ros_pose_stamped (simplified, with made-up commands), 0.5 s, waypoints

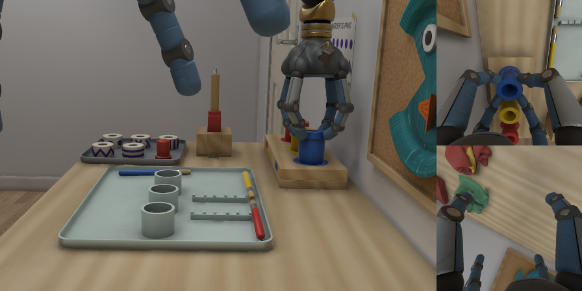R 659 -338 270, 33 -17 -93, 18 98 -11, 195, tips 0 -110 179, 109 0 179, 0 109 179, -109 0 179. L 762 350 103, 3 -10 -99, -52 -85 7, 53, tips 0 36 177, 35 -1 177, -1 -36 177, -37 0 177. Base. Camera 800 -608 296, -23 94 -24, 97 24 2
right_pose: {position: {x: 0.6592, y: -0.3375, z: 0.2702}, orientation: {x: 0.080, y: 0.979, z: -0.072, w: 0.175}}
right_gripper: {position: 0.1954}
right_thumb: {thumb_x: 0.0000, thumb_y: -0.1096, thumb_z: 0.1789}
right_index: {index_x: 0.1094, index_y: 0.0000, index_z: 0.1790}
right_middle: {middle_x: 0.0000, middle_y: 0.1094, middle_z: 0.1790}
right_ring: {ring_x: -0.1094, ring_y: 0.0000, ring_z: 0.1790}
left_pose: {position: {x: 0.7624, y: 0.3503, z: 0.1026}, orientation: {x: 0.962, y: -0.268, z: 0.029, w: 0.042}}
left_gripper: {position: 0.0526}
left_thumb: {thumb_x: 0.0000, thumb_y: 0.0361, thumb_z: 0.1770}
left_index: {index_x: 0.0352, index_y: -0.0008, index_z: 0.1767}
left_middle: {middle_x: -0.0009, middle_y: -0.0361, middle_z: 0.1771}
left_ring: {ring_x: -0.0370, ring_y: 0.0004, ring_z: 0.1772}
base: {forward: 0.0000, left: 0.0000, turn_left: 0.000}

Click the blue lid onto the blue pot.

right_pose: {position: {x: 0.6594, y: -0.3373, z: 0.2700}, orientation: {x: 0.080, y: 0.979, z: -0.072, w: 0.175}}
left_pose: {position: {x: 0.7615, y: 0.3494, z: 0.1014}, orientation: {x: 0.962, y: -0.268, z: 0.025, w: 0.037}}
left_gripper: {position: 0.0374}
left_thumb: {thumb_x: 0.0000, thumb_y: 0.0063, thumb_z: 0.1609}
left_index: {index_x: -0.0070, index_y: 0.0003, index_z: 0.1505}
left_middle: {middle_x: -0.0002, middle_y: 0.0069, middle_z: 0.1513}
left_ring: {ring_x: 0.0065, ring_y: 0.0004, ring_z: 0.1507}
base: {forward: 0.0000, left: -0.0001, turn_left: 0.000}
